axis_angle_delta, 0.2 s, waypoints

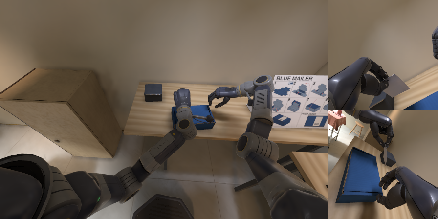R 637 -187 118, 6 23 -97, 22 94 24, 20, tips 15 29 124, 23 64 125, 6 64 125, -10 40 66, -21 39 60. L 609 -5 180, 76 13 -64, -63 -11 -77, 0, tips 15 -41 123, 24 -52 125, 6 -52 124, -10 -42 56, -22 -42 50. Base. Camera 112 12 630, 65 11 -75, 16 -99 0

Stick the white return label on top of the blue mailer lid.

right position: 0.0 0.0 0.0; thumb: 0.0 0.0 0.0; index: 0.0 0.0 0.0; middle: 0.0 0.0 0.0; ring: 0.0 0.0 0.0; little: 0.0 0.0 0.0
left position: -1.9 -4.9 -0.5; rotation: 0.18 -0.98 0.08 6.3; gripper: 0.0; thumb: 0.1 -0.8 -0.3; index: -0.2 0.5 -0.2; middle: 0.0 0.4 -0.2; ring: 0.0 0.0 0.0; little: 0.1 0.0 0.0
base: 0.0 0.0 0.0
